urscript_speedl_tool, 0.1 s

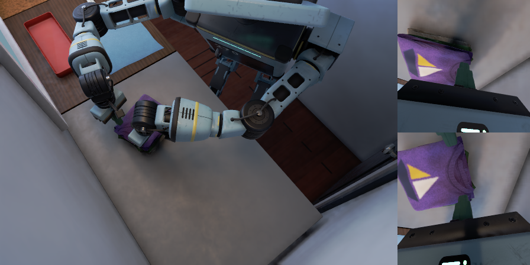R -258 945 486, 13 99 -8, -55 0 -84, 0. L -163 946 420, -16 98 10, -55 0 -84, 0. Base. Camera 1827, 2 90 43, 100 -2 0

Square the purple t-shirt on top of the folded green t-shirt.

speedl(in_tool([0.011, -0.072, -0.065, 0.03, 0.13, -0.01]), a=5) # right
rq_move(254) # right
speedl(in_tool([-0.020, -0.069, -0.048, 0.00, 0.00, 0.00]), a=5) # left
rq_move(254) # left
set_base([0.000, 0.000, 0.00])
